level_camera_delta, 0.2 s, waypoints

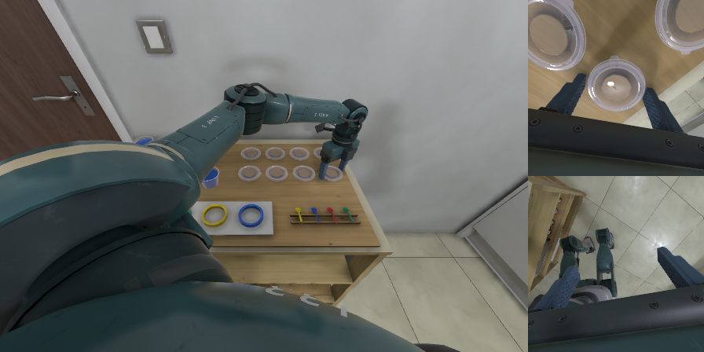R 366 121 -92, 0 100 0, 71 0 -71, 110. L 234 431 484, -1 100 -1, 88 1 47, 81. Base. Head 45 43. Camera 458, 0 68 73, 100 0 0

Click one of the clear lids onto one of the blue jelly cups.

L500500500500500500496 B500500500
